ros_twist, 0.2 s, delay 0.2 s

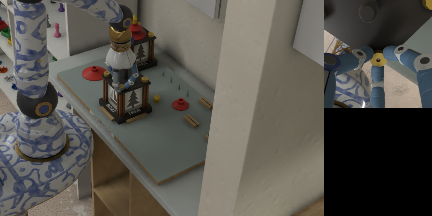R 358 37 160, 4 4 -100, 13 -99 -4, 16, tips 0 -15 147, 14 8 147, -14 8 147. Base. Camera -398 -1144 1173, 49 62 -62, 81 -58 5

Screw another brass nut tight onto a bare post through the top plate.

twist: {linear: {x: 0.002, y: 0.000, z: 0.003}, angular: {x: 0.08, y: 0.14, z: -2.19}}
gripper: {position: 0.001}
thumb: {thumb_x: 0.000, thumb_y: 0.000, thumb_z: 0.000}
index: {index_x: 0.000, index_y: 0.000, index_z: 0.000}
middle: {middle_x: 0.000, middle_y: 0.000, middle_z: 0.000}
cmd_vel: {linear: {x: 0.000, y: 0.000}, angular: {z: 0.00}}
